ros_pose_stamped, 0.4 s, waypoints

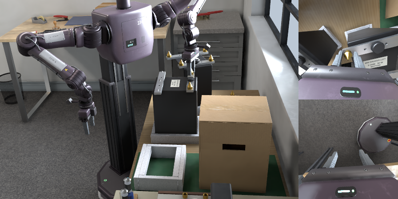R 180 -369 850, 0 1 -100, -63 77 0, 70. L 351 181 1026, 0 0 -100, 37 -93 0, 35. Base. Camera 1626 -1106 1790, -70 55 -45, 64 77 -7
right_pose: {position: {x: 0.1796, y: -0.3688, z: 0.8499}, orientation: {x: -0.336, y: 0.942, z: 0.002, w: 0.002}}
right_gripper: {position: 0.0701}
left_pose: {position: {x: 0.3510, y: 0.1812, z: 1.0261}, orientation: {x: 0.982, y: 0.188, z: -0.002, w: 0.000}}
left_gripper: {position: 0.0346}
base: {forward: 0.0000, left: 0.0000, turn_left: 0.000}

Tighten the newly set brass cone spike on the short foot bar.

right_pose: {position: {x: 0.1795, y: -0.3688, z: 0.8499}, orientation: {x: -0.336, y: 0.942, z: 0.002, w: 0.003}}
left_pose: {position: {x: 0.3502, y: 0.1819, z: 1.0258}, orientation: {x: 0.945, y: 0.326, z: -0.003, w: 0.000}}
left_gripper: {position: 0.0401}
base: {forward: -0.0001, left: -0.0001, turn_left: 0.000}
